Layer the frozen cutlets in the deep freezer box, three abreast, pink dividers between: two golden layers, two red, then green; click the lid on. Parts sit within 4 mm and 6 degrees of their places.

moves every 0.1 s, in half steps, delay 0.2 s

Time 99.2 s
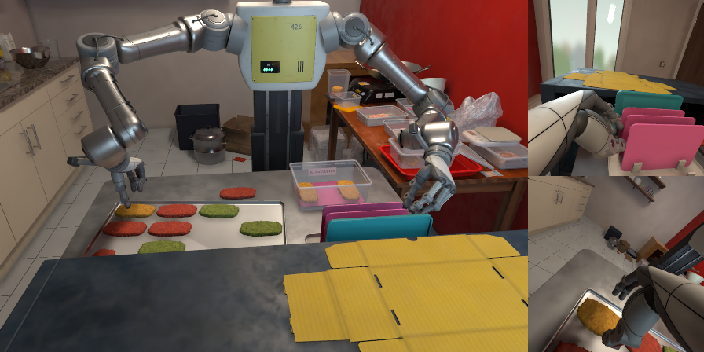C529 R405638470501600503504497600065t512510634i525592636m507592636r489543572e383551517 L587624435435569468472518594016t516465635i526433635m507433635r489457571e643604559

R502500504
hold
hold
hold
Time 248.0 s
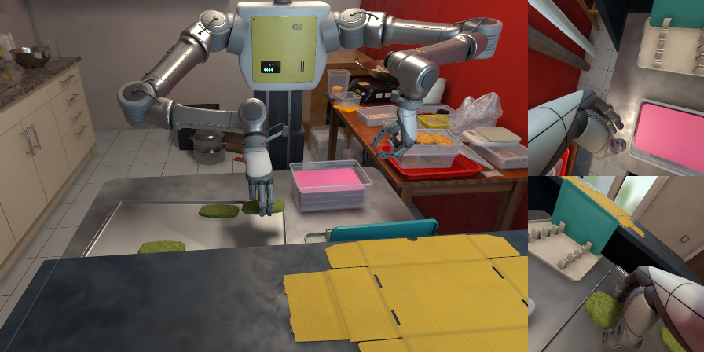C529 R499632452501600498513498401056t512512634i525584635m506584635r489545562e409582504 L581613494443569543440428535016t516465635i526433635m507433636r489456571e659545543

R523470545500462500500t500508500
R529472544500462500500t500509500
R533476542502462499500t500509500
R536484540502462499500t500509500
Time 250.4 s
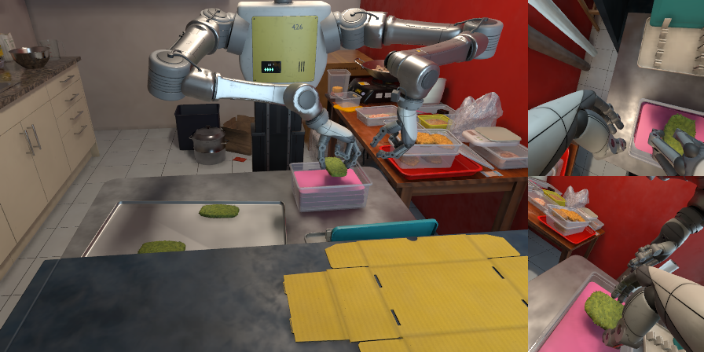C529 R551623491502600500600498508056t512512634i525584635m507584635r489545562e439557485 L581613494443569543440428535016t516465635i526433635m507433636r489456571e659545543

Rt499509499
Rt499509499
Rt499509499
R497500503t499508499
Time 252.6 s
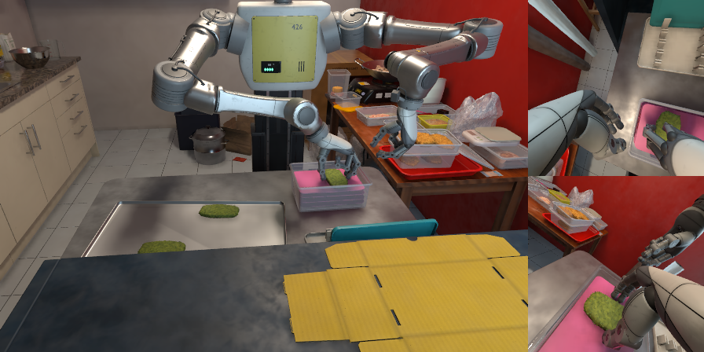C529 R552633492505600500599495512058t512511634i526585636m507585636r489545562e439565487 L581613494443569543440428535016t516465635i526433635m507433636r489456571e659545543

Rr500499506
R497498503501500497500t501503500i500498499m500497499r500499505
R493494503501500484500t501506500i500494499m500492499
R490490502504500470500t501509500i500491500m500490500
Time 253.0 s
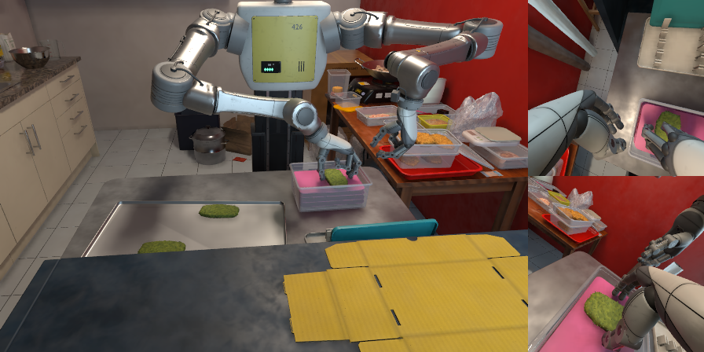C529 R552633492506600501599494512067t512508634i526591636m507592636r489544568e439565487 L581613494443569543440428535016t516465635i526433635m507433636r489456571e659545543

R490488502504500461500t502511500i500490500m500490500
R496490502505502463500t502511500i500495500m500495500
R506496504503500474500t500503500i500496500m500496500
R514500502501500488500t500502500
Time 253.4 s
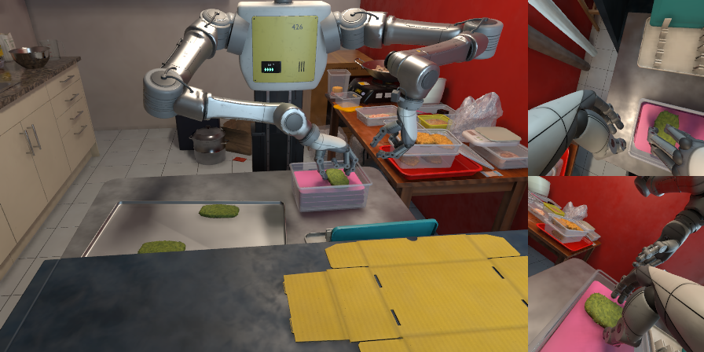C529 R552632492520598502597480512051t513515634i526583635m507582635r489543571e430572491 L581613494443569543440428535016t516465635i526433635m507433636r489456571e659545543

R520500504i499500500m500499500
R519502502t500506499i499498499m500498499r500500498
R514502502t500506499i500498500m500498499r500500497
R511500504t500506499i500497500m500497499r500500497
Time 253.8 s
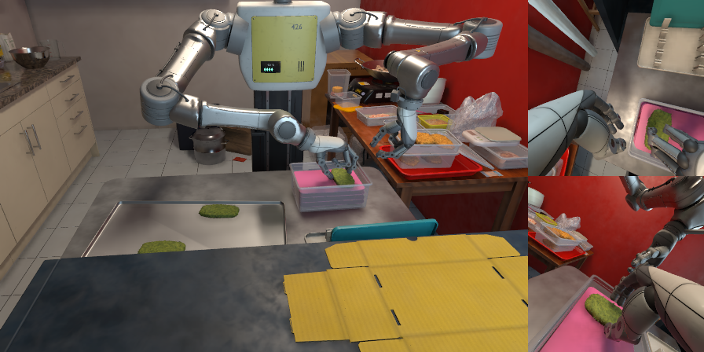C529 R555631492534594504593465511039t514522634i526578635m507577635r489543571e428577493 L581613494443569543440428535016t516465635i526433635m507433636r489456571e659545543

R506500504t500504500m500498500r500500497
R504500505t499497501i500501500m500502501r500500503
R502498504
Rt499495501
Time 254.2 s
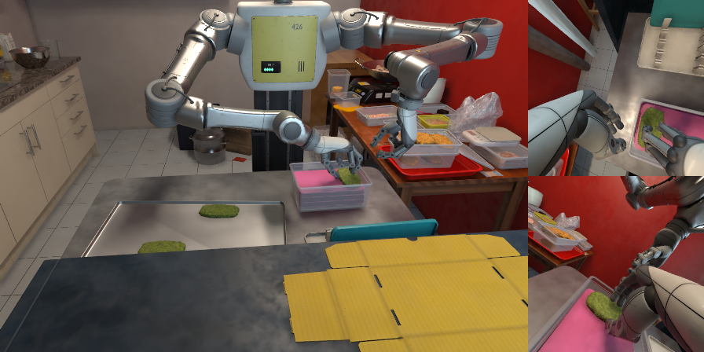C529 R558631492534594504593465511030t515528633i525575635m507574634r490543567e431578493 L581613494443569543440428535016t516465635i526433635m507433636r489456571e659545543

hold
Rt500499500
R496496502t500499500i500502500m500502500 L499498498t500501500i500499500m500499500
R483482501499500503500t499496500i500505500m500506500 L504498480495502503500t500503500i500497500m500497500
R469468499499500507500t499492500i500508500m500508500 L509496458487506506500
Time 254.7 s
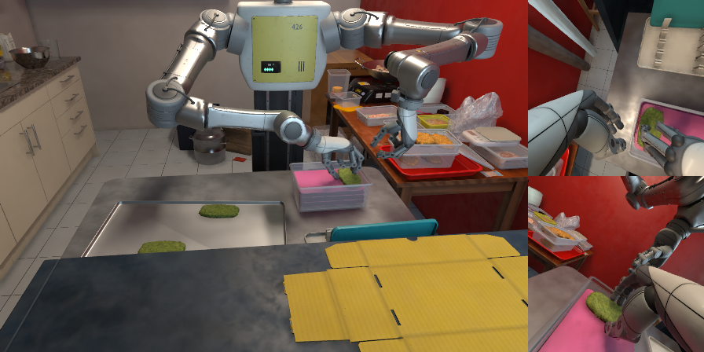C529 R558631492534594504593465511037t514523634i525577635m507577635r489543571e431579493 L581613494443569543440428535016t516465635i526433635m507433636r489456571e659545543

R468462497497500517500t498490499i500510500m500510500 L515496433480510509500
R475464498497500528500t499491499i500509500m500509500 L521494413475512512500
R480466500497500537500t499494500 L527496402470514512500
R476468500495496537500 L529496396468514512500e490518483
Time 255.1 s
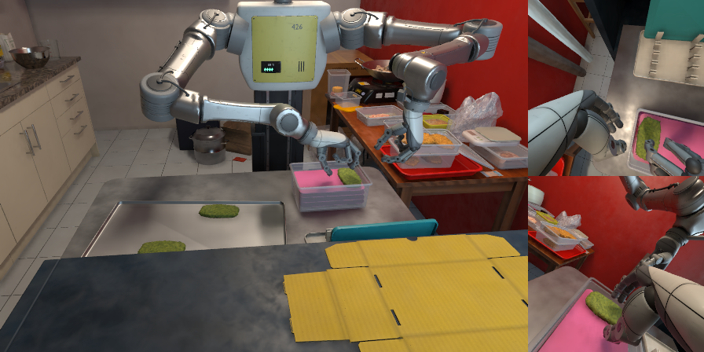C529 R554627492529596503595471511053t513516634i525586635m507586635r489543571e429572491 L583613485442570540444429543022t515468635i526431635m507430636r489456571e658546543

R455474494495486531500 L527496395466514511500e491518484
R433484489497474521500 L525494396464514512500e486524480
R418494485498464510500 L520494400461512511500e487528482
R414500485501460502500 L518498406460510510500
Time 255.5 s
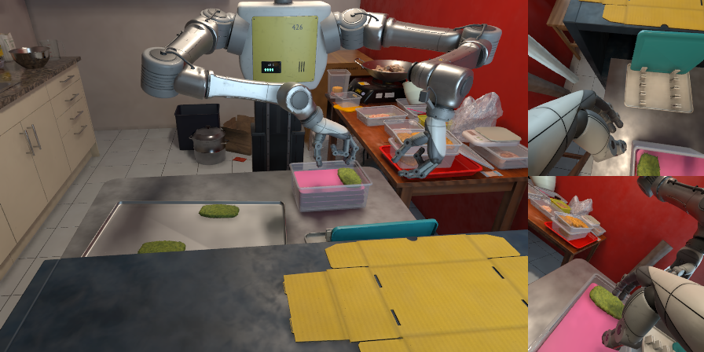C529 R547621491505600500599495515065t512510634i525591635m507591635r489543571e434553486 L589613463439572532456435563022t515468635i526430635m507430636r489456571e657549540

R415504484502460499500 L517502413459510508500
R417502483502460499500 L515502418459508506500
R415506484501460502500 L511504429458506504500
R415506484501460502500 L508506437459504501500
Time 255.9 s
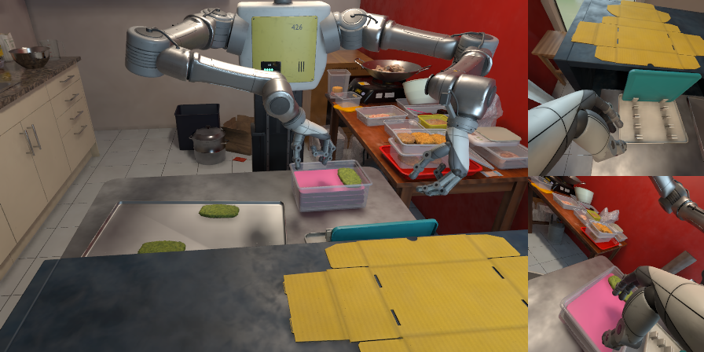C529 R530621487501600500591499541065t512510634i525591635m507591635r489543571e425543488 L593612442436574519468452581022t515468635i526430635m507430636r489456571e654555537

R416506486502460499500e473514513 L504506443459502501500
R415508484502460499500 L502508446459502501500
R416510479500460500500 L501508449457502502500
R416514479501460502500 L501508449457502502500
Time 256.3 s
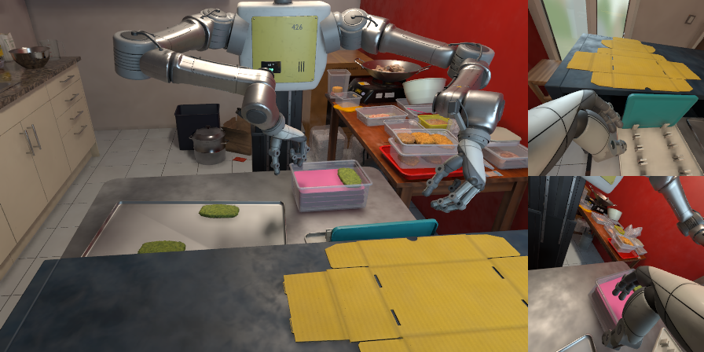C529 R513622484501600501576499565065t512510634i525591635m507591635r489543571e416546491 L596614427435576500472476593022t515468635i526430635m507430636r489456571e652563536

R417518479501460502500e490514507 L501510453461500501500
R418522480501460502500e493510503 L498510457465500501500
R419524478500460500500e496512502 L488516468474500501500e472548487
R421526477500460500500e497518503 L479524483483500501500
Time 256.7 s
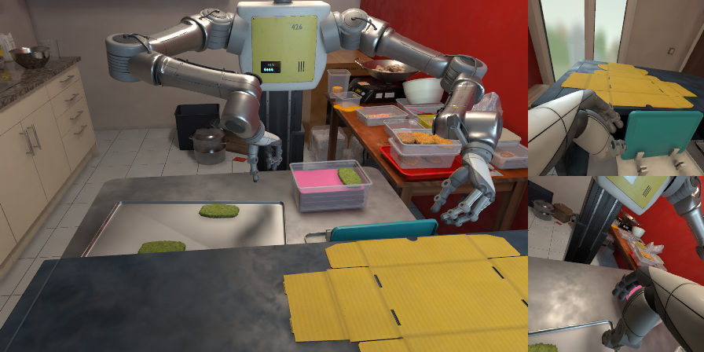C529 R496624479501600501555498584065t512510634i525591635m507591635r489543571e411548494 L597616415434572480474503597022t515468635i526430635m507430636r489456571e649572536

R420522475500460500500e499514503 L481512491
R419528478501460502500e504512498 L487512500
R424528478501462502500
R435528479500468500500 L496498502
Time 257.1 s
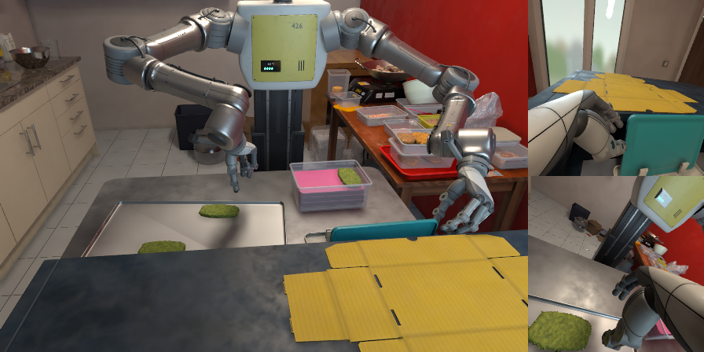C529 R480629474502600502529498596065t512510634i525591635m507591635r489543571e409550495 L594620410434569471475515596022t515468635i526430635m507430636r489456571e645580535

R455534488498478501500
R473538495498486501500
R488532499
R496518500
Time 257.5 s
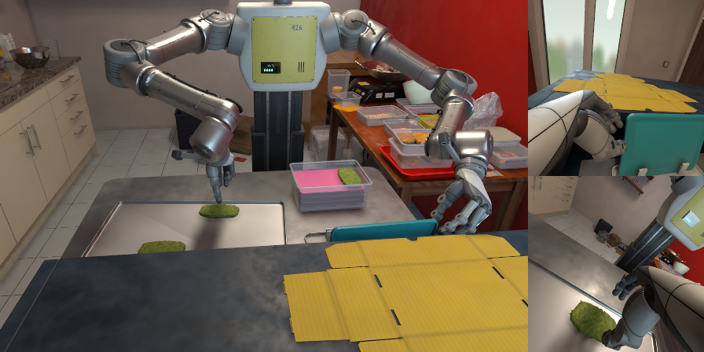C529 R467635470501600502507497600065t512510634i525591635m507591635r489543571e408552496 L594620410434569471474516595022t515468635i526430635m507430636r489456571e644582535

R499506503 Lm500500499
hold
hold
hold
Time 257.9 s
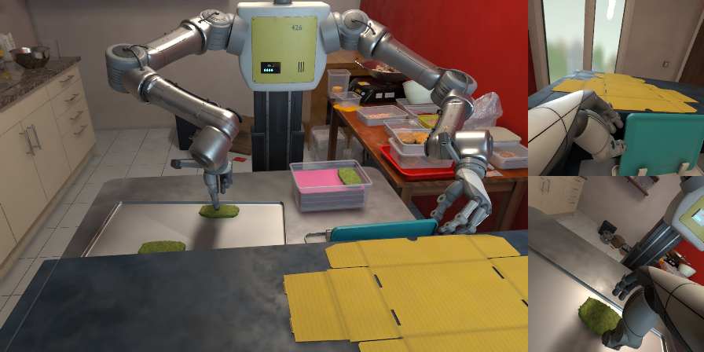C529 R466639470501600502504498600065t512510634i525591635m507591635r489543571e409555496 L593620410434569471474516595022t515468635i526430635m507431635r489456571e644582535

R500514496501500502500t500503500i500499500m500499500
R502530490t501508500i500496501m500497500r500500498 Lm500498501
R501534493t500502500i500499500m500499500r499500500
R498528496t500499500r500500501 Lm500499501
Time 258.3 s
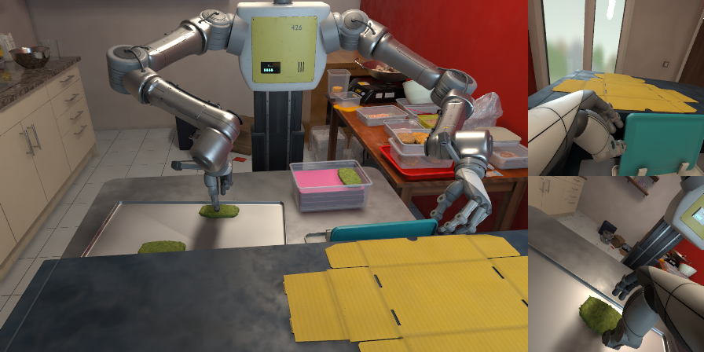C529 R466641469500600503504497600063t512512634i525590635m507591635r489543571e410556495 L593620410434569471474516595022t515468635i526430635m507431635r489456571e644582535

R497520499i500501500
R497514499498502501500
R500512500
R501512502m500499500e510506498
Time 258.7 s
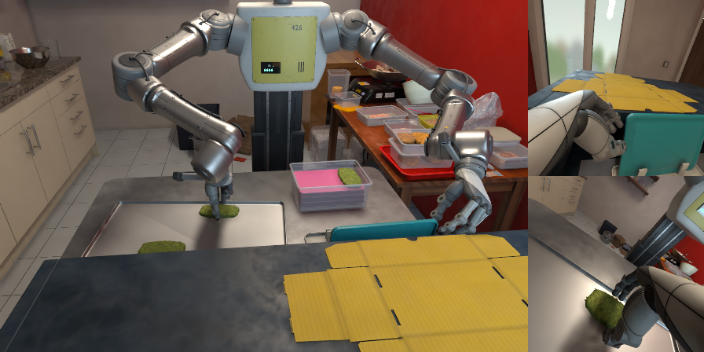C529 R466647468500600503504497600061t512513634i525590635m507590635r489543571e413560495 L593620410434569471474516595022t515468635i526430635m507430636r489456571e644582535

R499510503e513504494
R498508501
hold
hold
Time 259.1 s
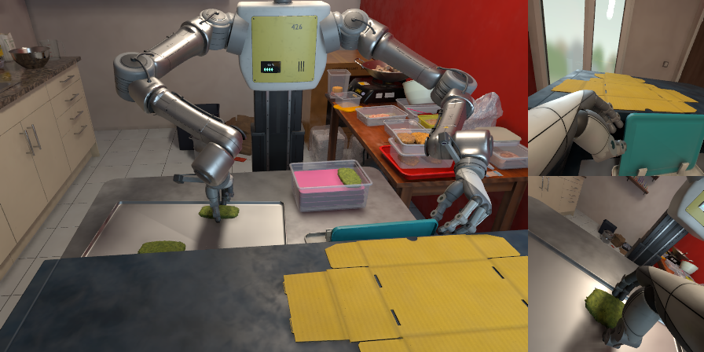C529 R466649468499600502505498600061t512513634i525590636m507590635r489543572e413561494 L593620410434569471474516595022t515468635i526430635m507430636r489456571e644581534

Rt500501500i500499500m500499500
Rt501504500i500495500m500495500
hold
Rt500499500i500495500m500501500
Rt500504500i500499500m500499500r500500499
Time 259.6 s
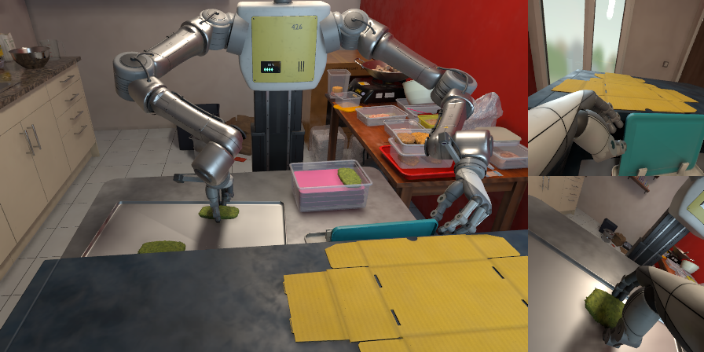C529 R466649467499600501505499600058t513514634i525588636m507588635r489543572e413560495 L593620410434569471474516595022t515468635i526430635m507430636r489456571e644582534

Rt500508500i500498500m500497500r500500497 Lm500500499
Rt500508500
R497502503t501508499i500497499m500496499r500500497
R497502503t501508499i499496499r500500497
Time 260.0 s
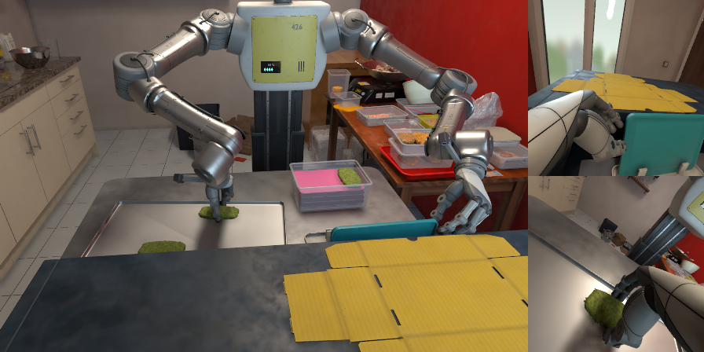C529 R466649467499600501505499600057t513514634i526587636m507587635r489543570e413560495 L593620410434569471474516595022t515468635i526430635m507431635r489456571e644582534

R497500503t501508499r500500497
R499496503t501508500r500500497 Lm500498501
R499480503
R502460504t501509500i500497500r500501498
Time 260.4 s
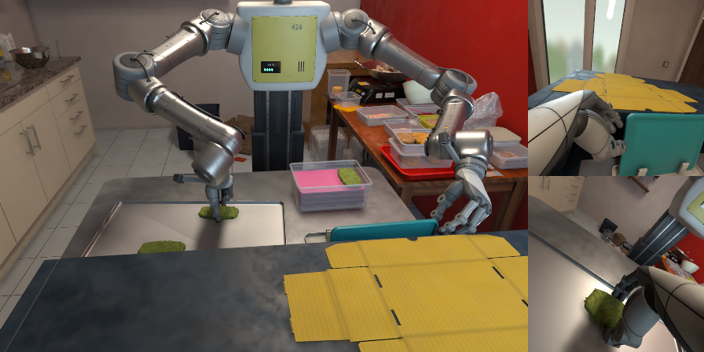C529 R466649467500600501505499600056t513514634i525586635m507587635r489543566e413560495 L594620410434569471474516595021t515468635i526430635m507431634r489456571e644582534

R506442504500504500500
R511436506500508500500
R520440510502514499500t500508499r500501498
R531448514502518499500e502470495 Lm499498501
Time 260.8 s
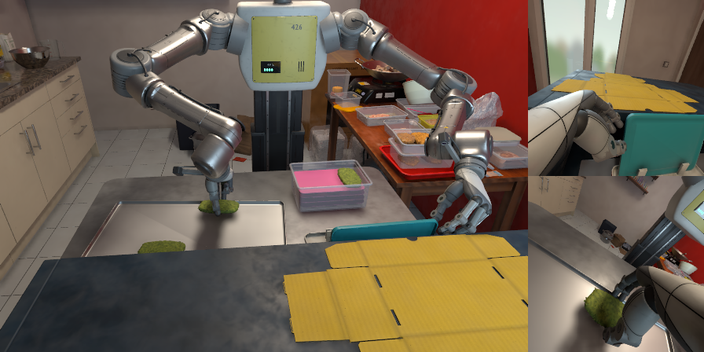C529 R467642468499600502506498600056t513515634i526587635m507587635r489544563e411557495 L593620410434569471474516595022t515468635i526430635m507431635r489456571e644582535

R541460516500524500500e503480497
R551470520500530500500e502488499 Lm500498501
R557474524502536499500e502496499 L499500503
R564476523499538498500e505492496
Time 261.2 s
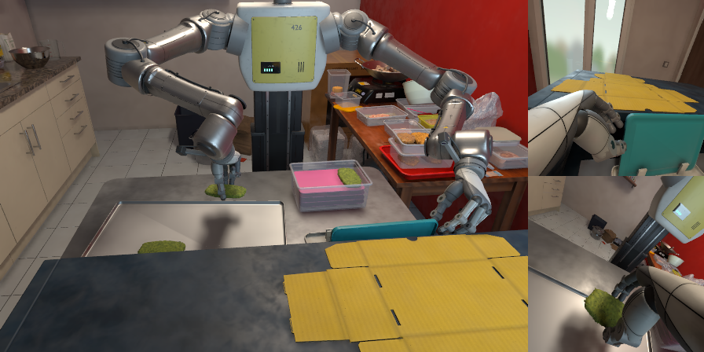C529 R473631470500600502518498598056t513515634i526587635m507587635r489545562e410551495 L593620410434569471474516595022t515468635i526430635m506430636r489456571e644582535

R567476526499538498500 Lm500499500
R567476526499540498500
R566478524501540497500
R565484525501540497500 Lm500499500
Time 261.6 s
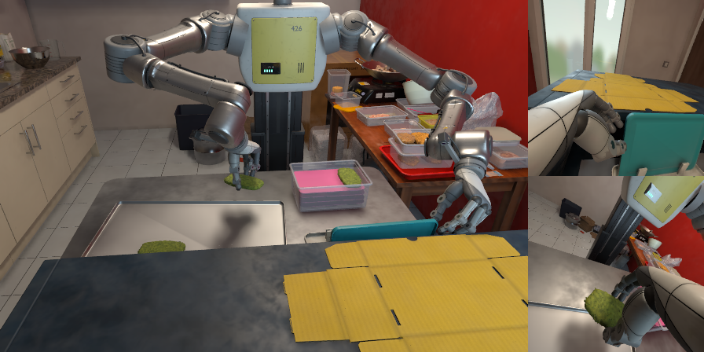C529 R486626475500600502543499590056t513515634i526587635m507587635r489545562e410548494 L593620410434569471474516595022t515468635i526430635m507429636r489456571e645583535

R566486524499540498500e515492493
R569490525499540498500e518492492
R570494523499540498500e522494490 Lm500499500
R570500523499540498500e525498488
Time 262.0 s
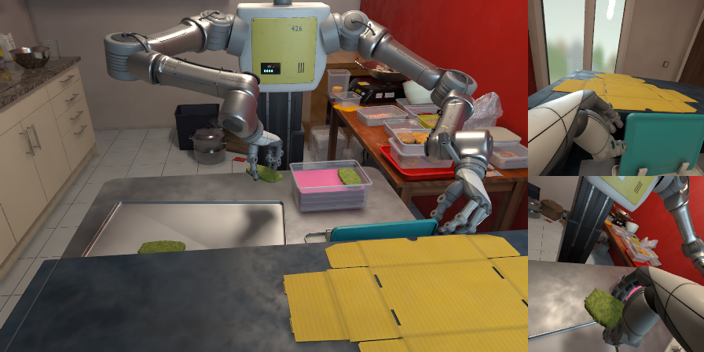C529 R500623479500600502567498574056t513515634i526587635m507587635r489545562e411547494 L593620410434569471474516595022t515468635i526430635m507430636r489456571e644582535

R571502520499540498500e525492486
R572504522499540498500
R574502521499540498500
R571500520497540497500
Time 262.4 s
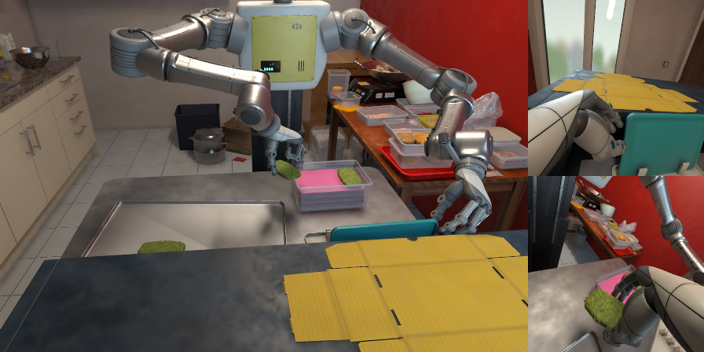C529 R515623484500600502585499552056t513515634i526587635m507587635r489545562e416544491 L594620410434569471474516595022t515468635i526430635m507430636r489456571e644582535

R565502521498536496500 Lm500499500
R556502521499530498500
R542504516499524498500
R532502512499518498500
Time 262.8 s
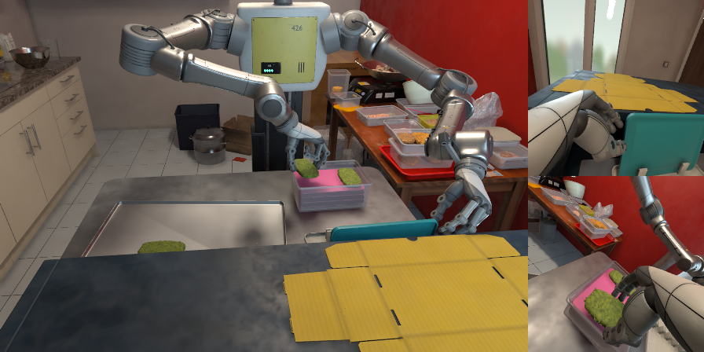C529 R530623487501600501596499527056t513515634i526587635m507587635r489545562e424543488 L594620410434569471474516595022t515468635i526430635m507430635r489456571e644582535

R519500507498512496500 Lm500499500
R510500507499506498500t500508499
Rt500508499
Rt500508499
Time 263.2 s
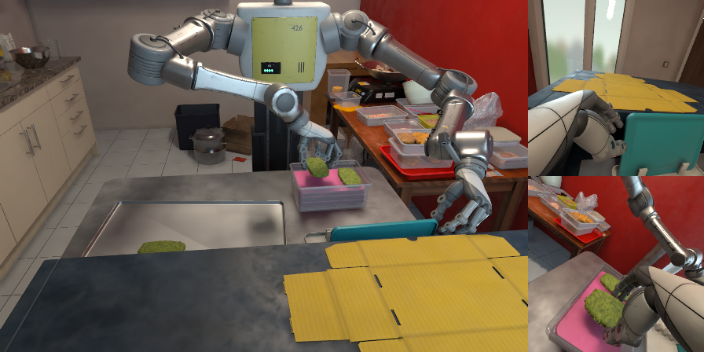C529 R537624489501600501599498513056t513515634i526587635m507587635r489545562e427548487 L594620410434569471474516595022t515468635i526430635m507431635r489456571e644582535

R498498501t500508500 Lm500498500
Rt500508500
Rt500508499
Rt500508499
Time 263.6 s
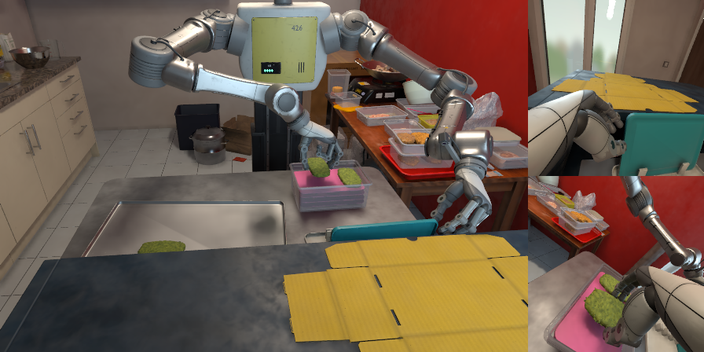C529 R538624490502600501599498512056t513515634i526587635m507587635r489545562e428549487 L594620410434569471474516595022t515468635i526430635m507431635r489456571e644582535

R497506503497502499500t500508499
R497522503t500508499 Lm500498501
R497536503t500508499
R496538502t500508499
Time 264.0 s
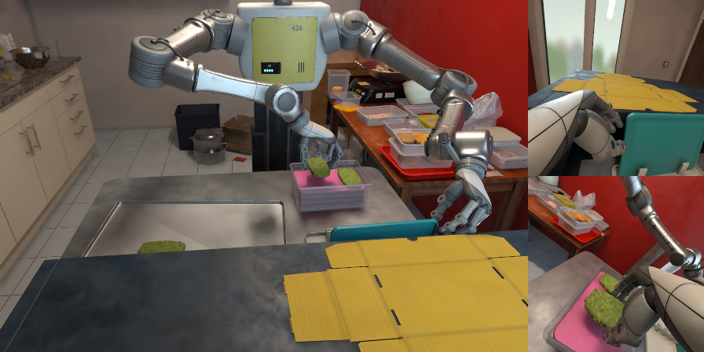C529 R538624490502600500599498512056t513515634i526587635m507587635r489545562e427550487 L594620410434569471474516595022t515468635i526430635m507431635r489456571e644582535

R497532503t500508499
R499524503499500498500t500508500
R499518503t500508500
Rt500508499
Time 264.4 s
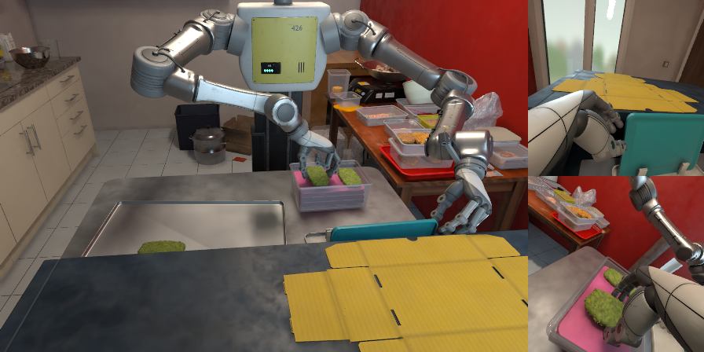C529 R538631490502600500599498511056t513515634i526587635m507587635r489545562e428556488 L594620410434569471474516595022t515468635i526430635m507430635r489456571e644582535

Rt500508499
Rt500508499
Rt500508499
R496500502500500500500t500504500i500498500m500498500
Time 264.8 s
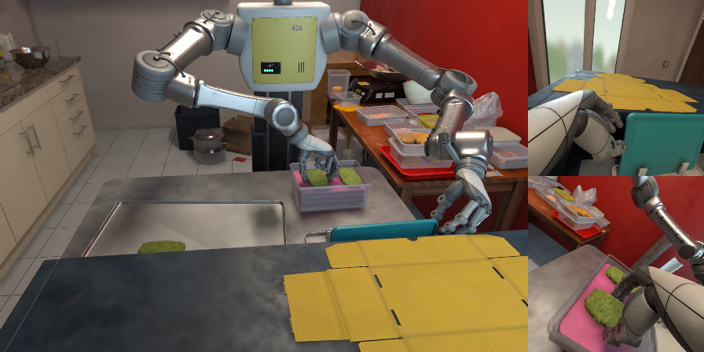C529 R538634490502600500599498512056t513515634i526587635m507587635r489545562e428559488 L594620410434569471474516595022t515468635i526430635m507430635r489456571e644582535

Rt500501500i500499500m500499500e505488497
R499498503499500503500t500499500i500501500m500501500
R499498503500500504500t500499500
R499498503500500504500t500499500i500501500m500501500
Rt500499500i500502500m500501500
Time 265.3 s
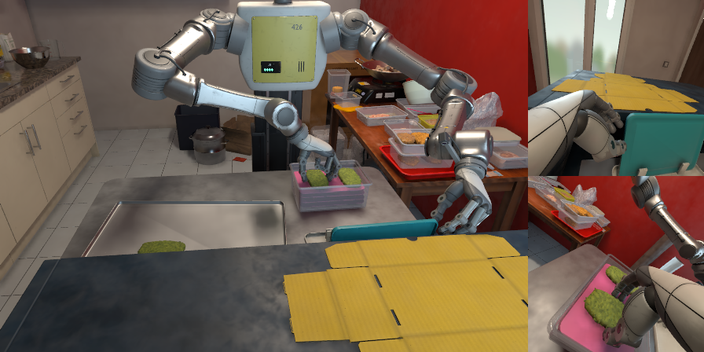C529 R538634490502600500599498511057t513514634i526587635m507587635r489545562e428557488 L594620410434569471474516595022t515468635i526430635m507430635r489456571e644582535

Rt500497500i500504500m500503500
Ri500503500r500499502
Rr500499506
R501496502499500507500t501504500i500496500m500496500r500498509
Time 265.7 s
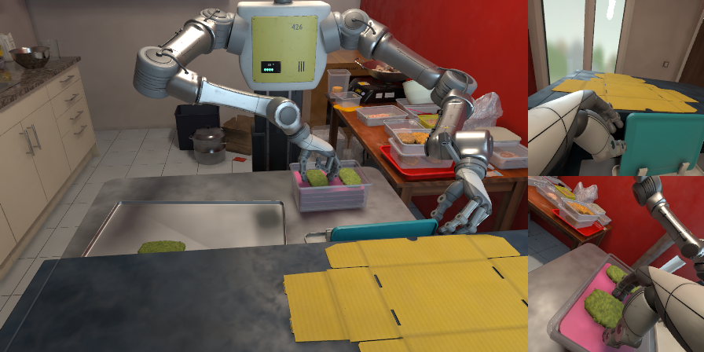C529 R538634490499600499599501511061t512512634i526590635m507590635r489545562e430556487 L594620410434569471474516595022t515468635i526430635m507430635r489456571e644582535

R505492502497500523500t501508500i500492500m500492500r500499507
R508488503496500535500t502511500i500490500m500490500
R506486504496500539500t501504500i500495500m500495500
R500488504496500535500t500497500i500495500m500501500
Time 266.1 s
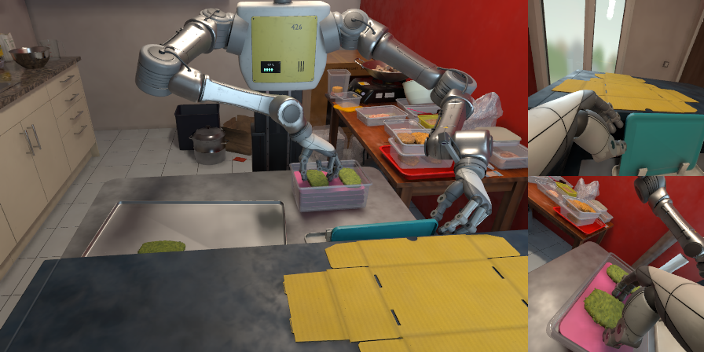C529 R538634490496600499599504512060t512513634i526589635m507589635r490543569e434553486 L594620410434569470474516595022t515468635i526430635m507430635r489456571e644582535

R495492503497500526500t500501500i500498500m500498500
R489496501498500514500t500507499i499497499m500495499r500500497
R487500500t501508499
R487500500t500506499i500497500m500496499r500500497
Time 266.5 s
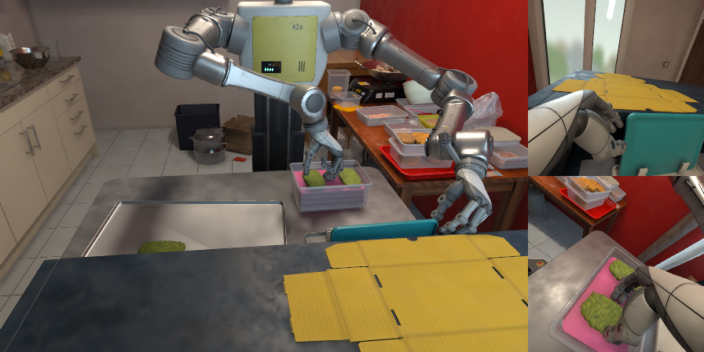C529 R538631490469595496594531511048t513517634i526580635m507583635r489543571e448543483 L594620410434569471474516595022t515468635i526430635m507430635r489456571e644582535

R487502501t500504500i500497500m500497500r500500497
R489500501t500503500r500500497
R490500502t499497501i500502501m500502501r500500504
R492498502
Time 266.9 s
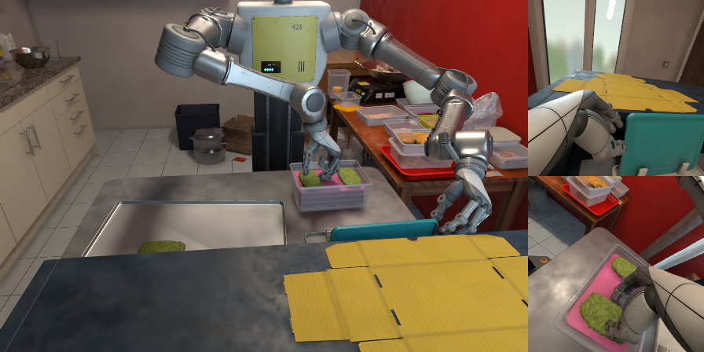C529 R536631490467594496594534511036t515525633i525578635m507577634r490543568e447542483 L594620410434569470474516595022t515468635i526430635m507430635r489456571e644582535

hold
hold
hold
R513484505t500497500i500502500m500502500
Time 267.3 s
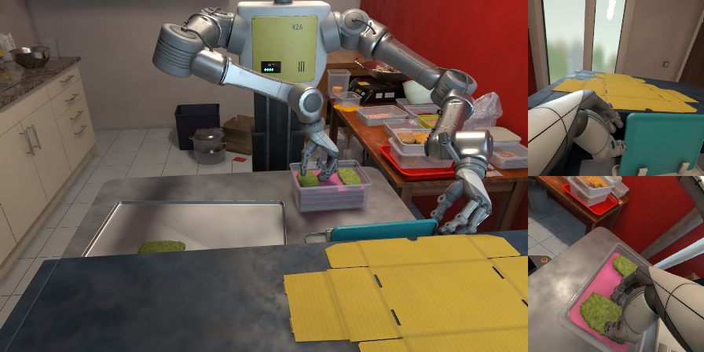C529 R534631489467594496594534511039t514523634i525579636m507579635r490543571e446542483 L594620410434569470474516595022t515468635i526430635m507430635r489456571e644582535

R527468505500500496500t499494500i500505500m500506500 Lm499499500
R531462505501500482500t499491500i500509500m500509500
R522464505502500471500t498490500i500510500m500510500 Lm500499500
R514468502504500465500t498489500i500511500m500510500
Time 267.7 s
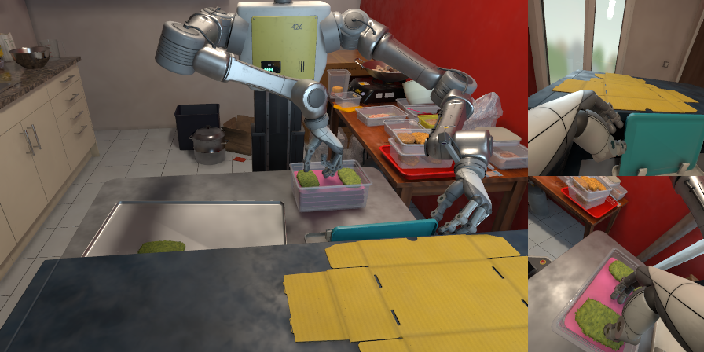C529 R538627490469595496594531511047t513519634i525583636m507583635r489543571e448540483 L594620410434569470474516595022t515468635i526430635m506430635r489456571e644582535

R505468497505502463500t498490500i500509500m500510500
R481478487503514468500
R450488477501524478500
R421498468501532488500
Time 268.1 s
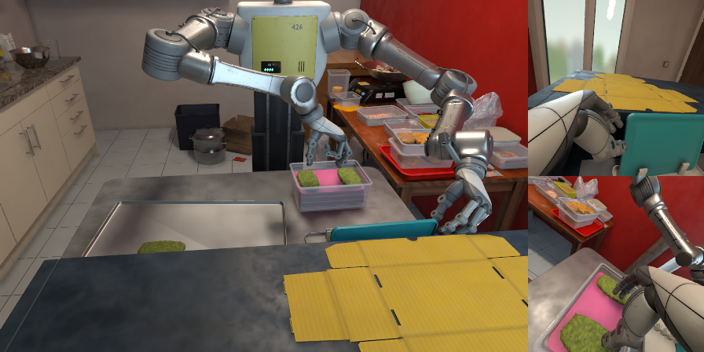C529 R542621490493600499599507510074t511506634i525596636m507596636r489543571e438545484 L594620410434569470474516595022t515468635i526430635m507431635r489456571e644582535

R408506463500538496500
R403508461499540498500
R403508461500540500500
R404508459500538500500
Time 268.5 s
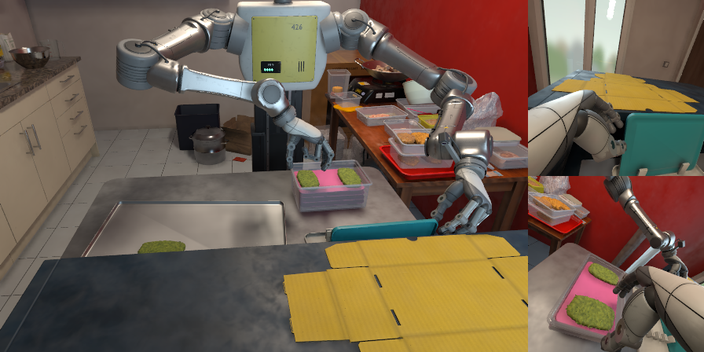C529 R527621483501600499599499486077t511504634i525597636m507598635r489543571e417552491 L594620410434569470474516595022t515468635i526430635m507430635r489456571e644582535

R406508458500538500500e427504547 Lm500499501
R407508457500538500500e438506546
R408510454500540500500e444506546
R411512451498540501500e451506542
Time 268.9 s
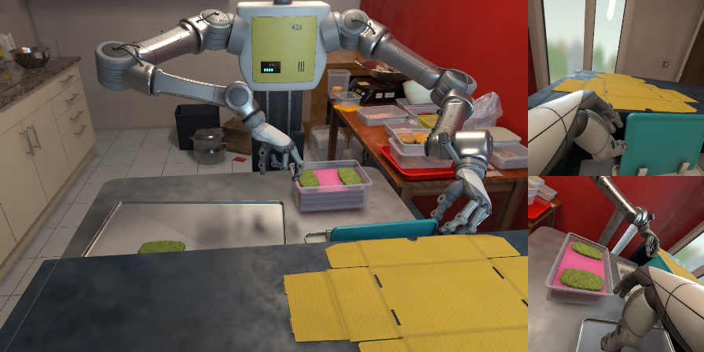C529 R507623474501600499591499459077t511504634i525597636m507598635r489543571e400555501 L594620410434569470474516595022t515468635i526430635m507430636r489456571e644582535

R413512450498538501500
R412512448500538500500
R414512447500540500500
R413514445498540501500 Lm501499500
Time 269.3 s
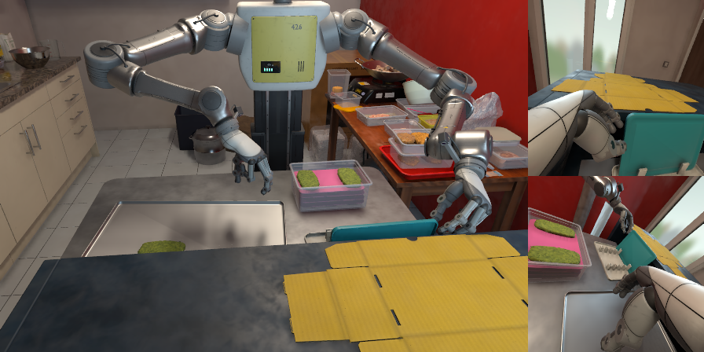C529 R491625464501600499578499438077t511504634i525597636m507598635r489543571e389556511 L593620410434569471474516595022t515468635i526430635m507430636r489456571e644582535

R415514445498538501500 Lm501500499
R416514446497538499500
R415512445497540499500
R416514446498540501500e492502510
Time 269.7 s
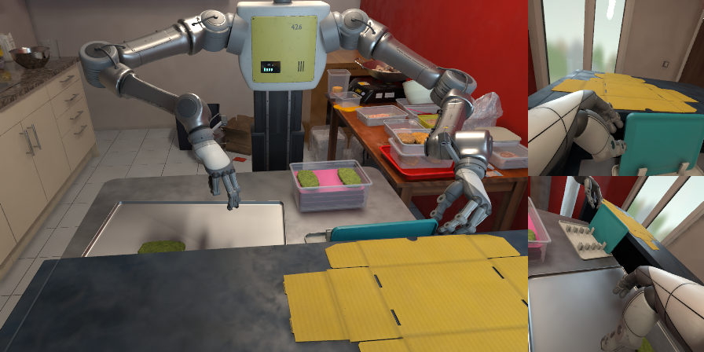C529 R470628451501600499555498416077t511504634i525597636m507598635r489543571e382557518 L593620410434569471474516595022t515468635i526430635m507430635r489456571e644582534

R416512446498538501500e494500507 Lm499499500
R415512445498538501500e498510505
R416514446500540500500e503516501
R425516451500536500500e505516497
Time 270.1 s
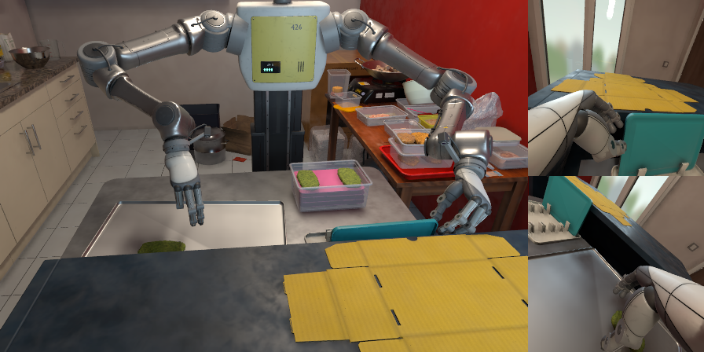C529 R453631439501600498529498404077t511504634i525597636m507598635r489543571e380558522 L593620410434569471474516595022t515468635i526430635m507431635r489456571e644582534

R436516457498530501500e508516494 Lm500499501
R456524472498522501500
R477530484498512501500
R491526495
